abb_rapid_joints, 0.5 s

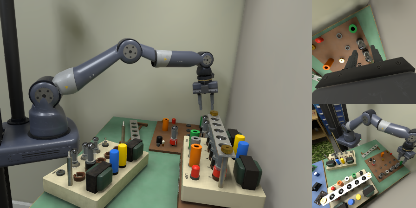R joints 13 65 23 -4 82 -61, 735 -169 942, 16 -10 -98, 73 -65 18, 41. Torso joints 449. Base. Camera 33 -991 1255, 44 85 -29, 89 -44 7
MoveAbsJ [12.9,65.4,23.0,-3.8,81.5,-61.2], vmax, fine, tool0;
g_MoveTo 41.5;
Set_torso [448.8];
Set_base [0.0,0.0,0.0];

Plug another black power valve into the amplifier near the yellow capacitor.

MoveAbsJ [12.0,65.3,24.0,-6.9,80.7,-113.6], vmax, fine, tool0;
Set_base [0.2,0.2,0.0];
